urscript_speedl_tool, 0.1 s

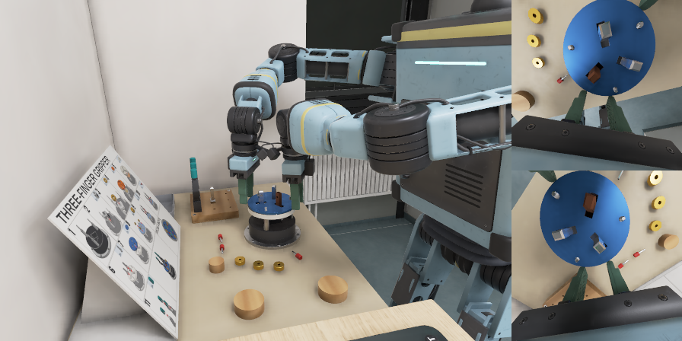R -39 365 834, -2 100 1, -31 0 -95, 36. L 95 366 791, 4 100 0, 30 -1 95, 37. Base. Camera 473, -1 33 94, 100 4 0

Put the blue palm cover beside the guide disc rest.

speedl(in_tool([0.002, 0.003, -0.074, 0.00, 0.00, 0.00]), a=5) # right
rq_move(170) # right
speedl(in_tool([-0.003, -0.003, -0.075, 0.00, 0.00, 0.00]), a=5) # left
rq_move(171) # left
set_base([0.000, 0.000, 0.00])
